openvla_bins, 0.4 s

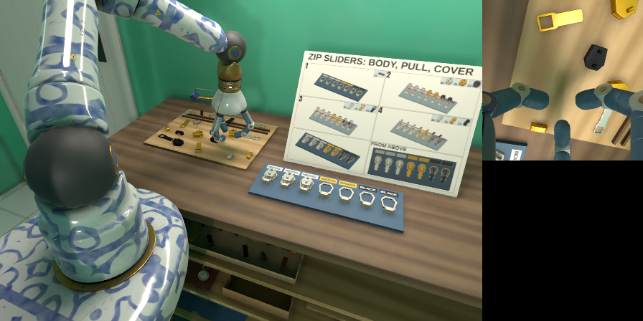R -37 -69 879, -5 77 64, 58 -50 64, 32, tips 0 -24 132, 21 11 132, -21 12 132. Base. Camera 496, -2 -82 -57

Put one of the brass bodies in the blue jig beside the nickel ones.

76 105 165 119 88 86 59 128 128 128 128 128 128 128 128 128 128 128 128
